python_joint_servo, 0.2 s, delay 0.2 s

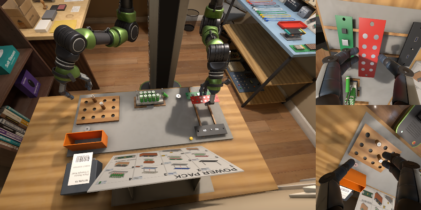R joints 33 5 113 -11 -79 -164, 455 -487 164, 0 0 -100, -63 77 0, 64, tips 0 -41 146, 12 40 147, -12 39 147. L joints -16 -1 108 -10 -69 -163, 504 116 98, -2 -1 -100, 100 0 -2, 44, tips 0 31 146, 12 -30 147, -12 -30 147. Torso joints 693. Base. Camera 900 -199 688, -54 9 -84, 12 99 3
right.servo_j([0.574, 0.082, 1.964, -0.197, -1.375, -2.859])
right.gripper.move(0.064)
right.move_thumb(0.000, -0.041, 0.146)
right.move_index(0.012, 0.040, 0.147)
right.move_middle(-0.012, 0.039, 0.147)
left.servo_j([-0.281, -0.018, 1.883, -0.182, -1.205, -2.851])
left.gripper.move(0.044)
left.move_thumb(0.000, 0.031, 0.146)
left.move_index(0.012, -0.030, 0.147)
left.move_middle(-0.012, -0.030, 0.147)
torso.move(0.693)
base.move(0.000, 0.000, 0.000)

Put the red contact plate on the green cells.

right.move_middle(-0.012, 0.040, 0.147)
left.servo_j([-0.538, 0.057, 1.941, -0.329, -1.395, -2.646])
left.gripper.move(0.029)
left.move_thumb(0.000, 0.026, 0.145)
left.move_index(0.012, -0.025, 0.146)
left.move_middle(-0.012, -0.025, 0.146)
